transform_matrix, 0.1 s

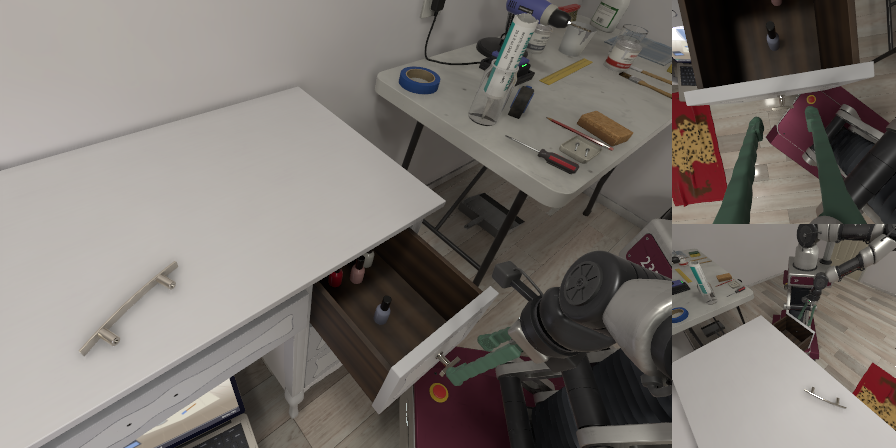R 333 15 136, 16 -17 -97, -67 -74 2, 65. Camera 562 279 671, 1 -68 -73, -99 -12 9
matrix: 0.726 -0.670 0.156 0.333 -0.649 -0.742 -0.168 0.015 0.229 0.021 -0.973 0.136; gripper: 0.065

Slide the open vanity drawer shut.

matrix: 0.670 -0.704 0.235 0.334 -0.661 -0.710 -0.243 0.013 0.338 0.007 -0.941 0.110; gripper: 0.067
